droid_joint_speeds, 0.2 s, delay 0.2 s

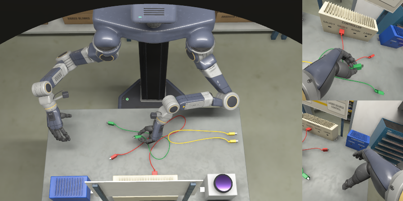R joints 94 52 -56 101 79 -90 -1, 401 -402 148, 0 37 -93, 100 0 0, 96, tips 15 -12 123, 21 106 124, 4 106 125, -13 107 122, -28 104 102. L joints 36 50 -91 115 29 -67 117, 420 -59 82, -3 -78 -63, -89 -26 37, 7, tips 15 -36 125, 24 -58 126, 6 -57 126, -10 -42 56, -22 -42 51. Torso joints 580. Base. Camera 1004 -3 1866, -40 0 -92, -1 100 0

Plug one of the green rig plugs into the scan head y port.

[0.00, -0.01, -0.01, 0.00, -0.01, 0.00, -0.01, 0.00, 0.000, 0.000, 0.000, 0.000, 0.000, 0.000, 0.000, 0.000, 0.000, 0.000, 0.000, 0.000, 0.000, 0.000, 0.000, 0.71, -0.10, 0.03, -0.02, 0.57, 0.09, -0.14, 1.00, 0.000, 0.000, 0.000, 0.000, 0.000, 0.000, 0.000, 0.000, 0.000, 0.000, 0.000, 0.000, 0.000, 0.000, 0.000, 0.003, 0.000, 0.000, 0.00]
